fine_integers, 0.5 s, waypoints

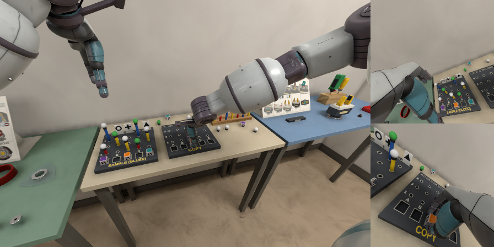R 693 -357 867, -7 -4 -100, 95 -31 -5, 22, tips 21 36 153, 34 78 155, 9 80 154. L 717 -41 1208, 0 0 -100, -100 0 0, 119, tips 22 14 152, 30 -130 154, 6 -130 154. Base. Camera 230 -44 1350, 71 -42 -56, -50 -86 0
69316,-35718,86668,-25293,-18449,1282,2248,2095,3623,15286,3368,7832,15459,901,7990,15374,71720,-4071,120769,22203,-22202,-64,11900,2151,1356,15193,2992,-12966,15357,582,-13017,15446,0,0,0

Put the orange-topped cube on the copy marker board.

69011,-35975,86295,-25444,-18431,-160,760,2217,4666,15031,3278,7323,15303,881,7599,15231,71680,-4122,120788,22208,-22207,-68,11900,2151,1356,15193,2992,-12966,15358,582,-13017,15446,-1,-11,0
